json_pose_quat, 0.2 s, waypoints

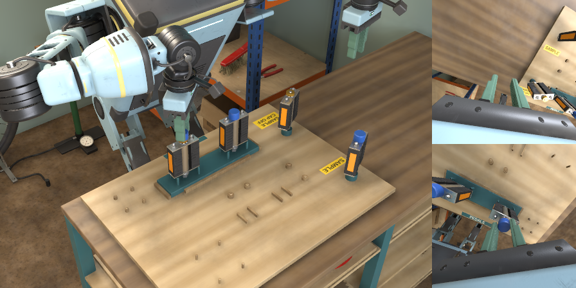R 380 -193 1004, -1 0 -100, 65 -76 0, 25. L 436 299 1058, 0 0 -100, 19 -98 0, 29. Base. Camera 1187 -723 1762, -61 47 -64, 61 79 0
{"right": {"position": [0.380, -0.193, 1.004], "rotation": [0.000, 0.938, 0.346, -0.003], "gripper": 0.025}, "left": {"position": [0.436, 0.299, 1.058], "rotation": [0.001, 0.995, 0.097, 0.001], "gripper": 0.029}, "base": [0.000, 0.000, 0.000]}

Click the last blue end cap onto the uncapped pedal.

{"right": {"position": [0.380, -0.193, 0.998], "gripper": 0.000}}
